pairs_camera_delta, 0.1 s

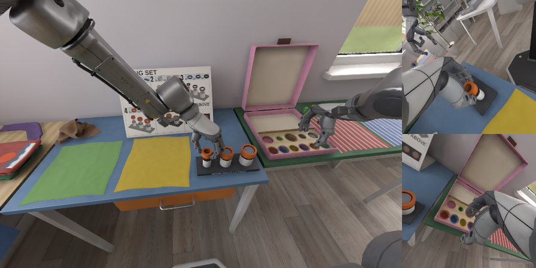R 361 4 490, 0 74 67, 3 -67 74, 60, tips 12 13 134, 26 89 135, 7 89 136, -11 44 71. L 20 66 529, 0 74 67, -94 -22 25, 33, tips 14 -25 134, 26 -73 135, 6 -76 136, -11 -46 60. Base. Head -8 42. Camera 1250, 0 -74 -67

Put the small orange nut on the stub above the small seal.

R: position x=+0 y=+0 z=+0 grip=+1 thumb thumb_x=+0 thumb_y=+0 thumb_z=+1 index index_x=+0 index_y=+0 index_z=+0 middle middle_x=+0 middle_y=+0 middle_z=+0 ring ring_x=+0 ring_y=-1 ring_z=+0 | L: position x=+2 y=-1 z=+1 rotation rx=+0.0 ry=-17.9 rz=-16.2 grip=+5 thumb thumb_x=-1 thumb_y=+4 thumb_z=+0 index index_x=+0 index_y=-4 index_z=+0 middle middle_x=-1 middle_y=-3 middle_z=+0 ring ring_x=+0 ring_y=+0 ring_z=+1 | base forward=+0 left=+0 turn_left=+0.0 | head pan=+0.1 tilt=-0.1
